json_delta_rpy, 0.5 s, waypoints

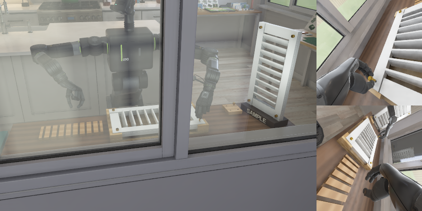R 457 -381 942, 41 -10 -91, 23 97 0, 23, tips 15 28 125, 24 65 125, 6 66 126, -10 40 66, -22 39 59. L 607 264 874, 0 -1 -100, -73 68 0, 9, tips 15 -35 124, 23 -59 125, 7 -58 125, -10 -42 58, -22 -41 52. Base. Camera 1936 -357 1653, -86 25 -45, 27 96 1

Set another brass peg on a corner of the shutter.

{"right": {"position": {"x": 0.2, "y": 0.0, "z": -0.3}, "rotation": {"roll": -0.1, "pitch": 0.1, "yaw": -0.2}, "grip": 0.25, "thumb": {"thumb_x": -0.7, "thumb_y": -0.6, "thumb_z": 0.0}, "index": {"index_x": 0.0, "index_y": 0.5, "index_z": -0.1}, "middle": {"middle_x": 0.0, "middle_y": 0.2, "middle_z": 0.1}, "ring": {"ring_x": 0.0, "ring_y": 0.9, "ring_z": 0.0}, "little": {"little_x": 0.6, "little_y": 0.2, "little_z": -0.7}}, "left": {"position": {"x": 0.5, "y": 1.9, "z": -8.0}, "grip": 0.00, "thumb": {"thumb_x": -0.3, "thumb_y": -6.1, "thumb_z": -1.8}, "index": {"index_x": -0.2, "index_y": 2.5, "index_z": -0.4}, "middle": {"middle_x": -0.1, "middle_y": 3.4, "middle_z": -1.3}, "ring": {"ring_x": -0.2, "ring_y": 0.5, "ring_z": 0.3}, "little": {"little_x": 0.7, "little_y": 1.0, "little_z": 0.7}}, "base": {"forward": 0.2, "left": 0.3, "turn_left": 0.0}}
